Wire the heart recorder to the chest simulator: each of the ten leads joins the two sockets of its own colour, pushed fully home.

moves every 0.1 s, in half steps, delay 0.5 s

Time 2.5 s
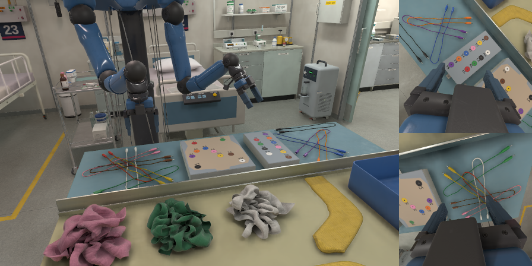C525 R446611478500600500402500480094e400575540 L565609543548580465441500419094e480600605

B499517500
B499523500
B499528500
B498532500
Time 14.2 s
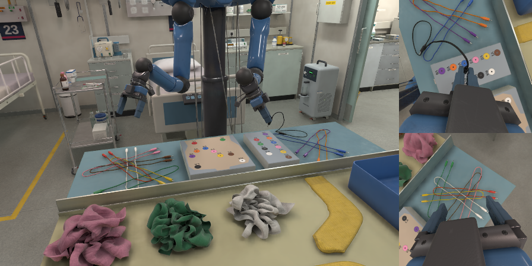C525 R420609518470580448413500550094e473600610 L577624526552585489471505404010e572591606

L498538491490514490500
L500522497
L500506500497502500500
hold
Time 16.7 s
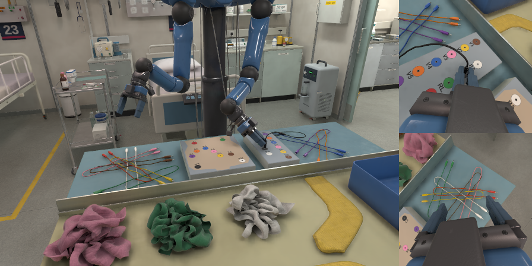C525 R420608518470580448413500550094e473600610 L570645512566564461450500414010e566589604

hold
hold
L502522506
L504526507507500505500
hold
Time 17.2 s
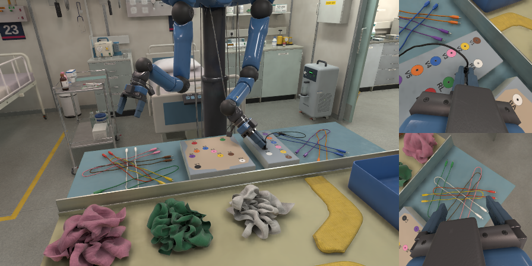C525 R420608519470580448413500550094e473600610 L570647512566565461450500414010e566589604

hold
R502502496500500500500
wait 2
L502516506505500503500
L503508503504500502500
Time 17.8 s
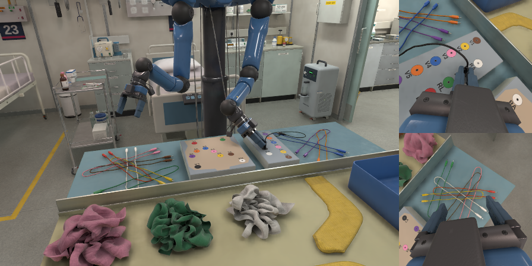C525 R420608519470580448413500550094e473600610 L570647512566565461449500414010e566589604

L503502503503500500500
L501496502
R500498500 L501496502500500500500
hold
hold
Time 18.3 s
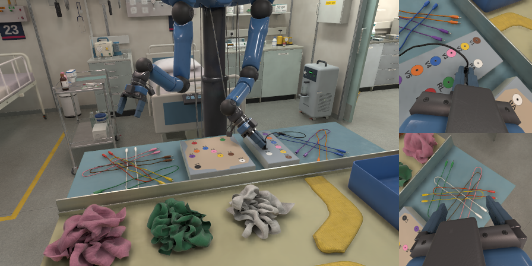C525 R420609519470580448413500550094e473600610 L570647512566565461449500414010e566589604

hold
L501498502500498497511
hold
hold
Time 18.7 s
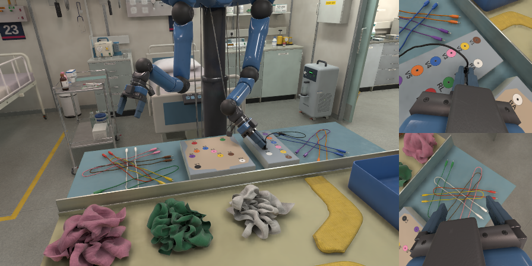C525 R420609518470580448413500550094e473600610 L570647512565565462449500414010e566589604

L500498503
L491496508
L479492515500500500500
L474478519498498504500
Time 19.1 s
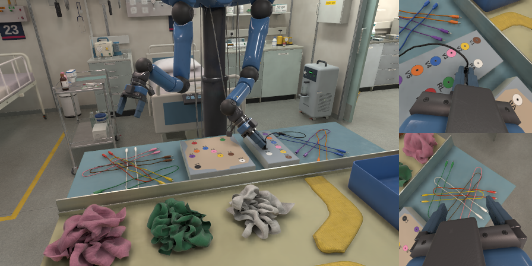C525 R420608518470580448413500550094e473600610 L570647512566565462450500414010e566589604

L474464519499496508500
L478458518499494514500
L485456517496490521519
L494456518495486525500
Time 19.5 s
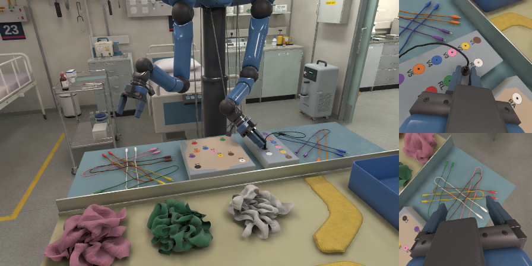C525 R420608518470580448413500550094e473600610 L569646513566565462450500413021e565589604

L501454517494484531500
L510456518495482532500
L518460516494482531500
L526464513494484531500
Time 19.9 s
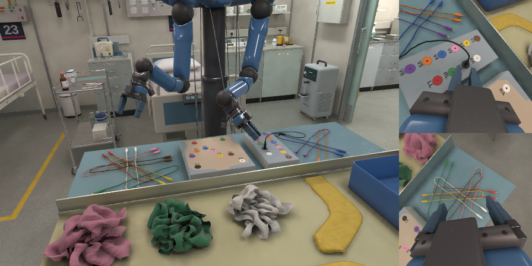C525 R420609518470580448413500550094e473600610 L564639516563569463452496412021e566591608

L530468512494484531500
L536472512494482531500
L540478511496482529500
L543484509494484531500
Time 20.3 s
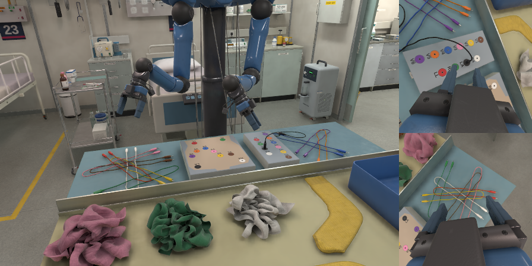C525 R420609518470580448413500550094e473600610 L564628521548581467467481407040e569593611

L545490507494484531500
L546494506494484531500
L546498506494484531500
L546502506494484531500
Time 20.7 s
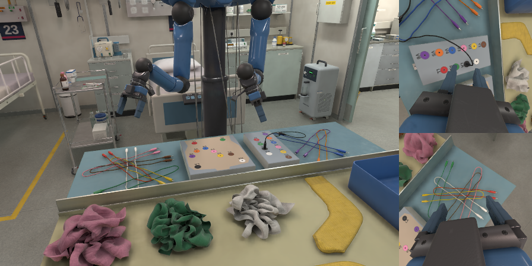C525 R420609518470580448413500550094e473600610 L572621524532589468485471405040e575595614

L545508505494484531500
L544512503494484531500
L544514503494484531500
L544518503494484531500
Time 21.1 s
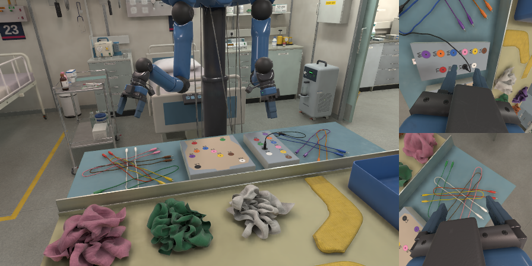C525 R420609518470580448413500550094e473600610 L582619525513593466505465406040e582597617

L541522503494484531500
L540524501494482531500
L540526501494482531500
L537530501494484531500
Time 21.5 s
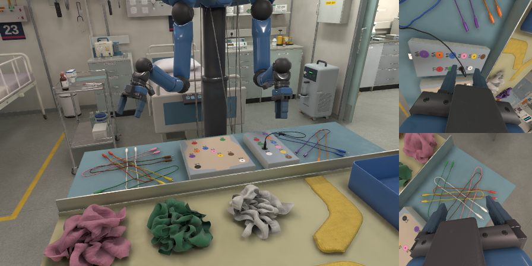C525 R420609518470580448413500550094e473600610 L592621526495593462525465410040e587598621

L534532501494484531500
L533534499494484531500
L532536498494484531500
L529536497494484531500
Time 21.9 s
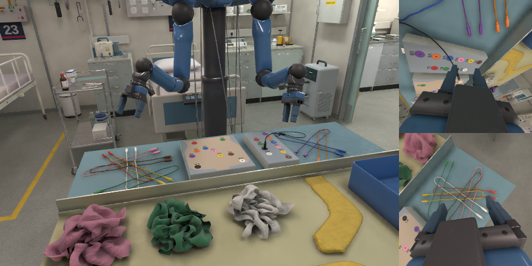C525 R420609518470580448413500550094e473600610 L601626526478587457545469416040e591598624

L525538495494484531500
L519542495494484531500
L516544495494484531500
L511542494493486526500
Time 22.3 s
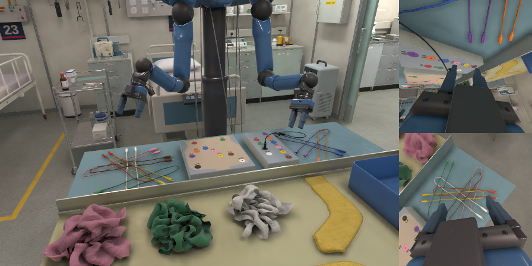C525 R420609518470580448413500550094e473600610 L609633526464578449561479424040e594599627

L505536493495488519500
L502522496499492511500
hold
hold
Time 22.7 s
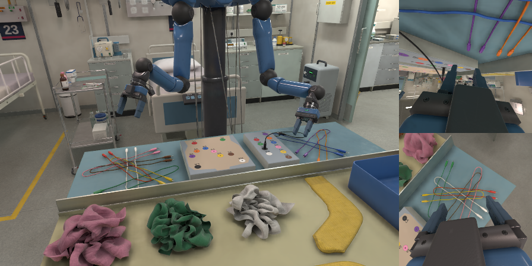C525 R420608518470580448413500550094e473600610 L613641525454567442572490431040e597598627

hold
hold
hold
L497500500
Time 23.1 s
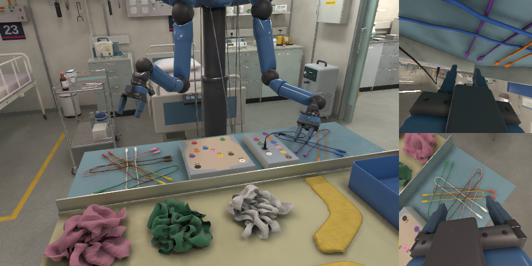C525 R420608518470580448413500550094e473600610 L615649524449557436579500438040e599598625

hold
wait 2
L494506492500500500487
L486516483
L485522481
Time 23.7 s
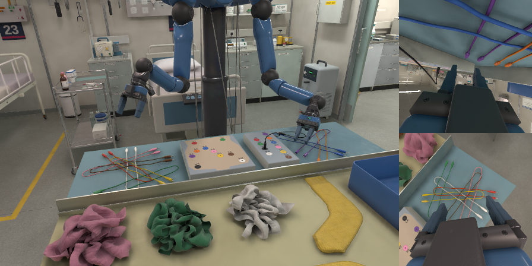C525 R420609518470580448413500550094e473600610 L614649524450558436579500438040e599598625

L487524485
L492526491
L496528498498500501500
L500522500
L500514500
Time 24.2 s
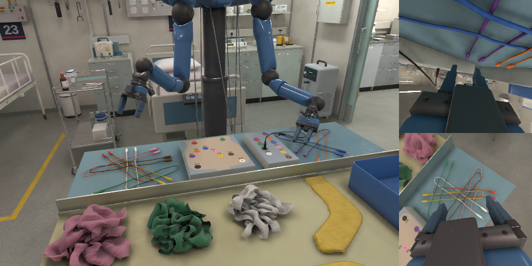C525 R420608518470580448413500550094e473600610 L613651522449558436579500438036e599597624

L500506500
hold
L500500500
L500500500500500500473
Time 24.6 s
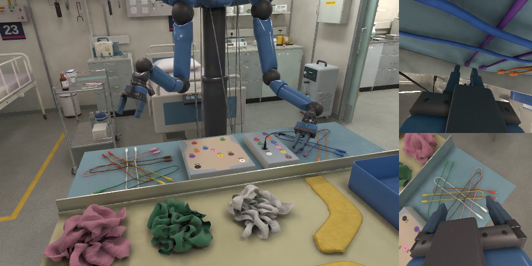C525 R420609518470580448413500550094e473600610 L611657520449557436579500438027e600597621

hold
hold
hold
hold
hold
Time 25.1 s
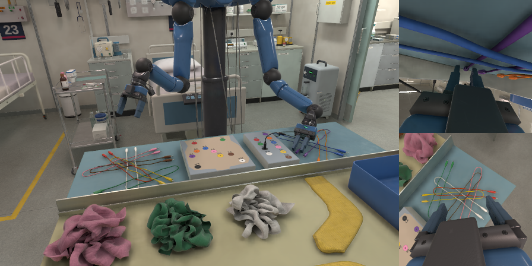C525 R420609518470580448413500550094e473600610 L611659520449557435579500438027e601596621

hold
hold
hold
hold
L498482501500502497500
